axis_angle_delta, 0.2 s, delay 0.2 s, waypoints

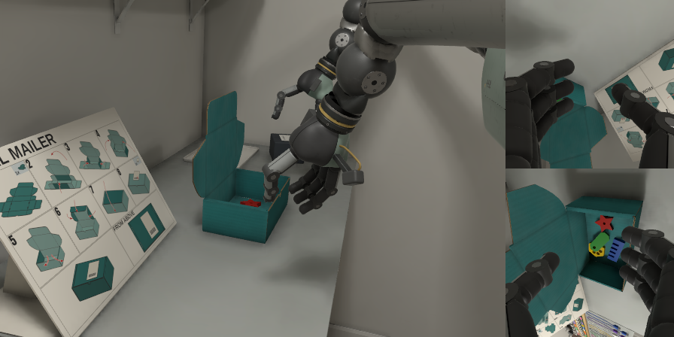R 540 -172 1073, 47 14 -87, -88 1 -47, 64, tips 0 -41 145, 23 40 147, 0 40 147, -23 40 147. L 458 263 1058, 39 -18 -90, 72 67 18, 39, tips 0 32 145, 23 -24 147, 0 -24 147, -23 -24 146. Base. Camera 357 907 1325, 23 -91 -33, -96 -27 7

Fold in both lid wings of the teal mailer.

right position: 6.9 -2.2 2.0; rotation: 0.03 1.00 -0.07 14.7; gripper: 3.6; thumb: 0.0 1.5 0.0; index: 0.0 -1.6 0.0; middle: 0.0 -1.6 0.0; ring: 0.0 -1.6 0.0
left position: 8.9 -5.8 2.0; rotation: 0.23 0.41 -0.88 17.1; gripper: 3.4; thumb: 0.0 -0.4 0.0; index: 0.0 0.1 0.0; middle: 0.0 0.1 0.0; ring: 0.0 0.1 0.0
base: 0.0 0.0 0.0
